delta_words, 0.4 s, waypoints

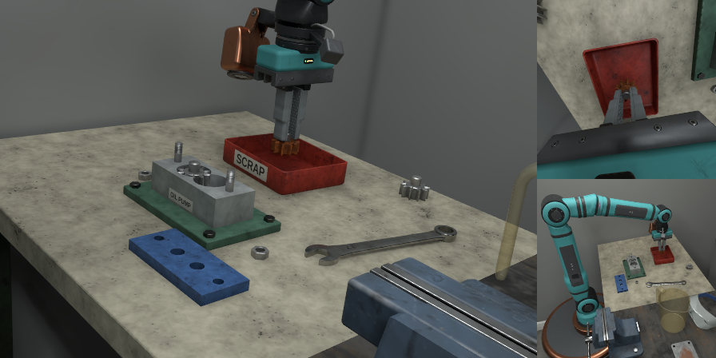R 58 274 934, 0 100 0, -76 0 -65, 13. Camera 339, 4 35 94, 99 -11 0

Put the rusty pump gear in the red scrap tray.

R down 29 tipaway 0 close 13
